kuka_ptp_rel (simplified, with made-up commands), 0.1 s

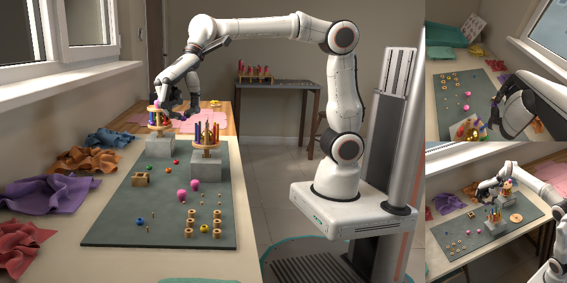R joints 11 3 90 12 75 -61, 616 33 189, -8 20 -98, 92 40 1, 2, tips 25 49 155, 26 81 157, 9 63 91, -14 60 82, -31 59 74. Torso joints 244. Base. Camera 745 937 410, -23 -93 -30, -97 23 1

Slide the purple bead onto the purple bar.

PTP_REL {A1 -0.47, A2 -2.72, A3 1.84, A4 -1.23, A5 -0.87, A6 3.69}
GRIP(0.2)
